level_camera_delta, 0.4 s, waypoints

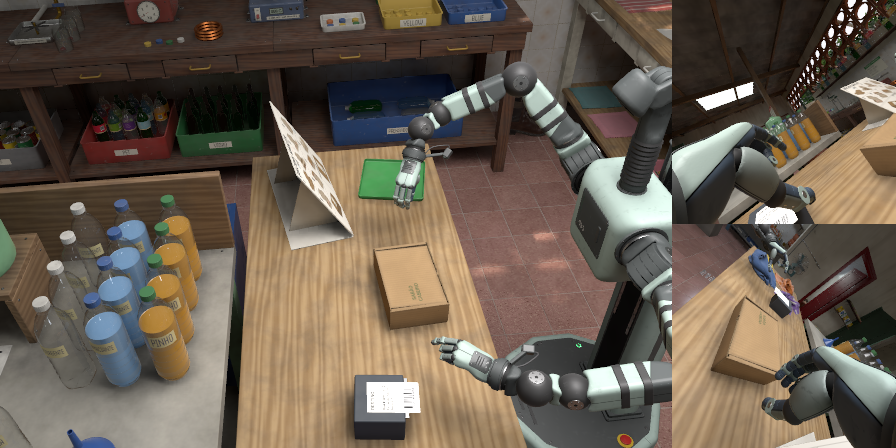R 148 1086 1334, -7 99 -9, -41 -11 -91, 26, tips 13 20 104, 18 58 105, 3 58 105, -11 57 102. L 184 1089 825, -52 63 57, 69 71 -15, 39, tips 13 -4 104, 13 -73 105, 5 -37 63, -9 -34 55. Base. Camera 2069, -3 65 76, 100 5 0

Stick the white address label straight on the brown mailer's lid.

R490491530500486507489t500507499i500495500m500496500r500496500 L490496464516491500489t500492500i500509500m500500500r500501500 B500500500
